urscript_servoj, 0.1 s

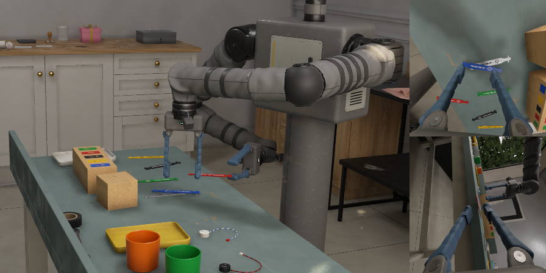R joints -4 52 -100 126 45 100 165, 197 -132 1, 96 29 0, 0 0 100, 30. L joints 86 5 -94 90 -126 103 -84, 466 -84 60, 0 0 -100, 68 -74 0, 66. Camera 1674 1127 598, -71 -66 -25, -69 72 3
servoj([-0.0738, 0.9110, -1.7413, 2.1944, 0.7835, 1.7396, 2.8737]) # right
rq_move(194) # right
servoj([1.5042, 0.0933, -1.6471, 1.5761, -2.2002, 1.7945, -1.4704]) # left
rq_move(119) # left

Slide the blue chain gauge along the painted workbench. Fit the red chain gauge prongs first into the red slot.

servoj([-0.0458, 0.8650, -1.7078, 2.1999, 0.8530, 1.7312, 2.8354]) # right
servoj([1.4518, 0.0873, -1.6782, 1.5556, -2.2284, 1.7455, -1.4546]) # left
